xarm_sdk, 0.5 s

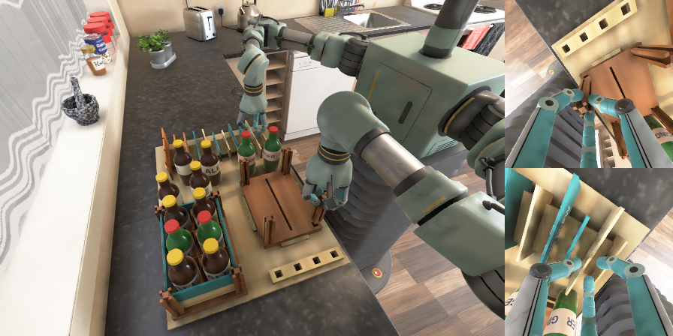R 382 -280 76, 0 -1 -100, -100 9 0, 28, tips 0 -22 146, 19 11 147, -19 11 147. L 386 123 145, -3 -1 -100, 100 -8 -3, 14, tips 0 8 146, 16 -9 149, -16 -9 149. Base. Camera 659 373 607, -26 -64 -72, -92 40 -2
right.set_servo_cartesian([382.0, -279.7, 76.2, -179.9, -0.3, -95.1])
right.set_gripper_position(167)
right.move_thumb(0.0, -21.8, 146.5)
right.move_index(19.2, 10.8, 146.6)
right.move_middle(-19.2, 10.8, 146.6)
left.set_servo_cartesian([385.9, 123.5, 145.2, -178.4, 0.8, 85.2])
left.set_gripper_position(82)
left.move_thumb(0.0, 7.6, 145.8)
left.move_index(16.4, -9.1, 148.7)
left.move_middle(-16.1, -8.8, 148.9)
base.move(0.0, 0.0, 0.0)

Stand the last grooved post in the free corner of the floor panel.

right.set_servo_cartesian([382.0, -279.5, 76.1, -179.9, -0.4, -95.1])
right.set_gripper_position(165)
right.move_thumb(0.0, -21.6, 146.8)
right.move_index(19.1, 10.8, 147.1)
right.move_middle(-19.0, 10.7, 147.1)
left.set_servo_cartesian([386.1, 124.4, 133.0, -177.3, 0.3, 84.7])
left.set_gripper_position(0)
left.move_thumb(0.0, 5.1, 144.1)
left.move_index(10.7, -7.4, 146.6)
left.move_middle(-9.8, -5.8, 146.7)
